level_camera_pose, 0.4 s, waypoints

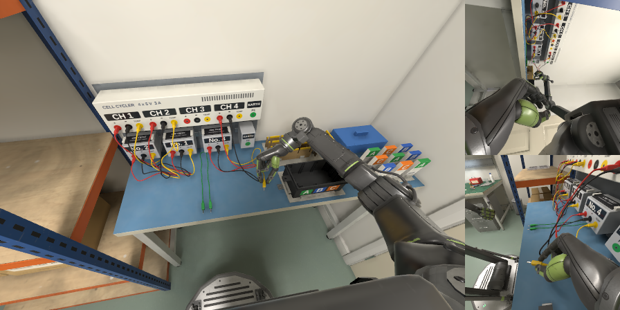R 116 536 352, -11 77 -63, -98 3 22, 0, tips 15 36 124, 16 57 125, 7 45 63, -10 42 56, -22 42 51. L -218 563 -60, 75 -66 5, -7 -15 -99, 10, tips 15 -34 125, 21 -59 126, 4 -59 126, -13 -60 122, -28 -62 109. Base. Head -9 49. Camera 611, 0 75 66, 100 0 0
R529634338489577437402503522000t500500500i500500500m500500500r500500500l500500500 L446641235575434505493485401010t500500500i500500500m500500500r500500500l500500500 B500500500 E500500

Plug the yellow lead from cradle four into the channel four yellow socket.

R525622342454576454438510578000t502520493i504480492r500501499l501499500
